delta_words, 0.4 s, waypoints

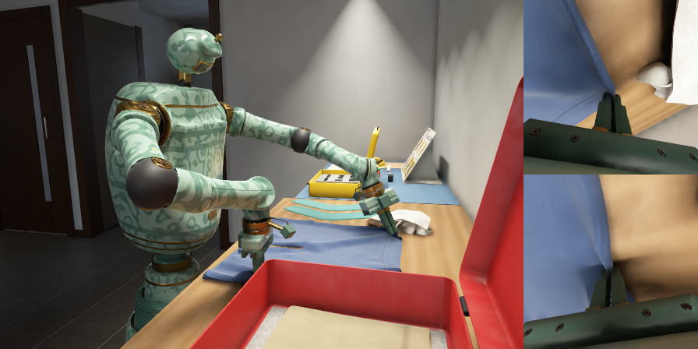R -18 418 936, 1 100 6, -29 6 -95, 4. L 397 400 1219, 39 90 -20, 90 -31 31, 3. Base. Camera 432, 0 17 99, 100 3 0

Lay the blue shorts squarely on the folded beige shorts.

R up 7 near 1 tipaway 0 close 2 L right 1 close 2 B500500500
